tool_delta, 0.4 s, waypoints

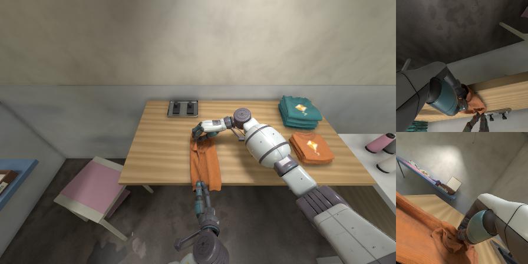R -4 628 514, -57 82 0, -82 -57 -8, 0, tips 21 51 154, 25 68 156, 6 63 156. L 7 652 271, -18 -13 98, -25 -95 -17, 0, tips 22 -46 154, 32 -63 155, 6 -57 153. Base. Head 0 48. Camera 672, 0 74 67, 100 0 0

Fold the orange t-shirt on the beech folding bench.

R500500500503500500501t503530487i503477490m502488494 L500500499500500502500t503469487i496522490m501505497 B500500500
